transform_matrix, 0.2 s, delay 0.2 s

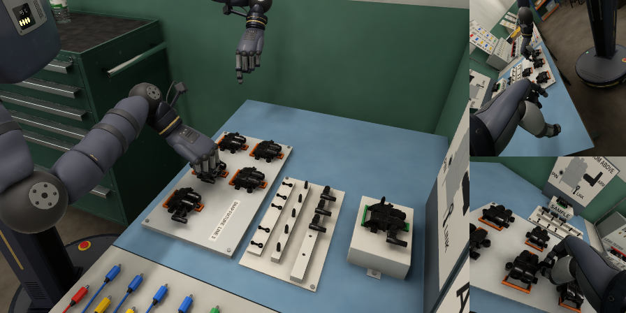R 468 -82 34, 14 8 -99, 87 -48 8, 1, tips 15 36 124, 16 59 125, 7 45 63, -10 43 56, -22 42 50. L 570 296 121, 0 0 -100, 35 94 0, 45, tips 15 -6 124, 15 -88 126, 6 -44 74, -10 -40 66, -22 -39 60. Base. Camera 533 -740 552, 0 81 -59, 100 -1 -2
right matrix: 0.469 0.873 0.136 0.468 0.872 -0.482 0.084 -0.082 0.138 0.079 -0.987 0.034; gripper: 0.001; thumb: 0.015 0.036 0.124; index: 0.016 0.059 0.125; middle: 0.007 0.045 0.063; ring: -0.010 0.043 0.056; little: -0.022 0.042 0.050
left matrix: -0.936 0.353 0.004 0.570 0.353 0.936 -0.003 0.296 -0.005 -0.001 -1.000 0.121; gripper: 0.045; thumb: 0.015 -0.006 0.124; index: 0.015 -0.088 0.126; middle: 0.006 -0.044 0.074; ring: -0.010 -0.040 0.066; little: -0.022 -0.039 0.060
base: 0.000 0.000 0.000

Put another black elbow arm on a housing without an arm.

right matrix: 0.469 0.873 0.136 0.468 0.872 -0.482 0.084 -0.081 0.138 0.079 -0.987 0.026; gripper: 0.000; thumb: 0.016 0.038 0.123; index: 0.016 0.055 0.124; ring: -0.010 0.044 0.055
left matrix: -0.936 0.353 0.004 0.570 0.353 0.936 -0.002 0.296 -0.005 -0.001 -1.000 0.121; thumb: 0.015 -0.005 0.124; middle: 0.006 -0.043 0.073
